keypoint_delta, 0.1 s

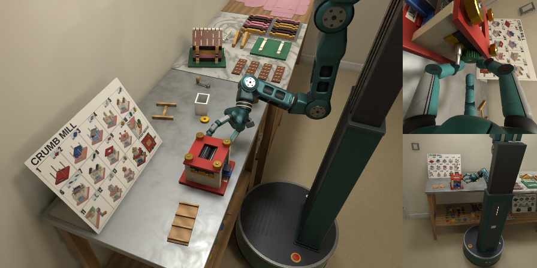R 34 758 775, -78 34 -53, -62 -56 55, 27, tips 0 -20 152, 20 12 153, -19 11 152. Base. Camera 1700, 0 69 72, 100 0 0

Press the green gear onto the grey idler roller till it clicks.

R500501500502500498496495503t500494503i496498499m500500500 B500500500
